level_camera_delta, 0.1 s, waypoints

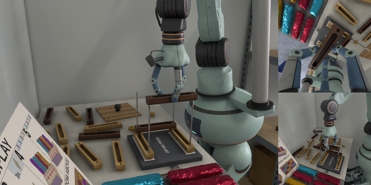R 93 226 678, 1 100 2, -26 -2 97, 33, tips 0 -25 146, 21 13 146, -20 13 146. Base. Camera 444, 0 31 95, 100 0 0

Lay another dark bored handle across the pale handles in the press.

R500511500498500500485t500518492i494488496m505488496 B500500500
